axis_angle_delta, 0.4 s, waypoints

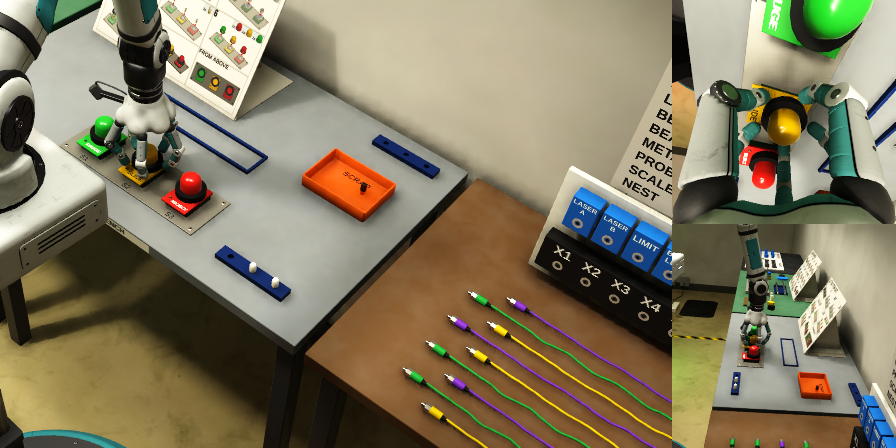R 482 178 42, 0 0 -100, 84 -55 0, 64, tips 0 -40 146, 38 -12 146, 24 32 146, -23 32 147, -38 -13 147. Base. Camera -356 -773 1214, 59 36 -72, 63 -77 13

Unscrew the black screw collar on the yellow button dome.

position: 0.0 0.1 0.0; rotation: 0.00 -0.01 -1.00 39.0; gripper: 6.4; thumb: 0.0 0.0 0.0; index: 0.1 0.0 0.1; middle: 0.0 0.0 0.1; ring: 0.0 0.1 0.0; little: 0.0 0.0 0.0
base: 0.0 0.0 0.0
